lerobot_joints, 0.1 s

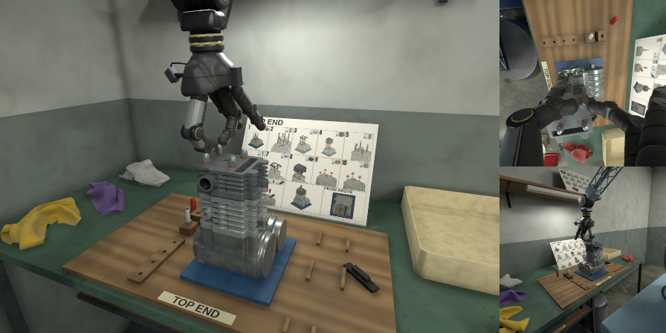R joints 49 19 48 109 -17 54 10, 649 -90 284, 9 0 -100, 99 -5 9, 13, tips 0 -19 158, 30 122 160, 0 17 160, -30 125 157. Torso joints 457. Base. Camera 204 -407 442, 82 45 -35, 48 -88 -1
{"j1.pos": 49.2, "j2.pos": 19.0, "j3.pos": 48.5, "j4.pos": 108.9, "j5.pos": -17.4, "j6.pos": 54.3, "j7.pos": 9.6, "grip.pos": 9, "thumb_x.pos": 0.0, "thumb_y.pos": -19.2, "thumb_z.pos": 157.7, "index_x.pos": 30.3, "index_y.pos": 121.7, "index_z.pos": 159.6, "middle_x.pos": 0.0, "middle_y.pos": 17.1, "middle_z.pos": 159.8, "ring_x.pos": -30.3, "ring_y.pos": 124.8, "ring_z.pos": 156.9, "t1.pos": 456.8, "forward.pos": 0.0, "left.pos": 0.0, "turn_left.pos": 0.0}

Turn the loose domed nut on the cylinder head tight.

{"j1.pos": 53.8, "j2.pos": 21.1, "j3.pos": 53.7, "j4.pos": 108.4, "j5.pos": -18.2, "j6.pos": 55.4, "j7.pos": -11.9, "grip.pos": 9, "thumb_x.pos": 0.0, "thumb_y.pos": -19.0, "thumb_z.pos": 157.8, "index_x.pos": 30.3, "index_y.pos": 124.7, "index_z.pos": 156.7, "middle_x.pos": 0.0, "middle_y.pos": 17.2, "middle_z.pos": 159.7, "ring_x.pos": -30.3, "ring_y.pos": 124.8, "ring_z.pos": 157.2, "t1.pos": 456.3, "forward.pos": 0.0, "left.pos": 0.0, "turn_left.pos": 0.0}
